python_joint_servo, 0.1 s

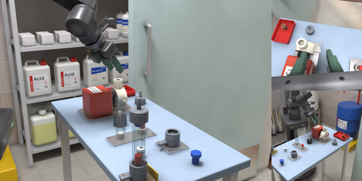R joints -1 21 100 44 31 114, 554 53 194, 52 36 -78, 57 -82 0, 42. Torso joints 502. Camera 419 -1001 470, 19 93 -32, 98 -19 1
arm.servo_j([-0.024, 0.374, 1.754, 0.764, 0.538, 1.982])
arm.gripper.move(0.042)
torso.move(0.502)

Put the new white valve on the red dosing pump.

arm.servo_j([0.094, 0.340, 1.779, 0.779, 0.551, 1.959])
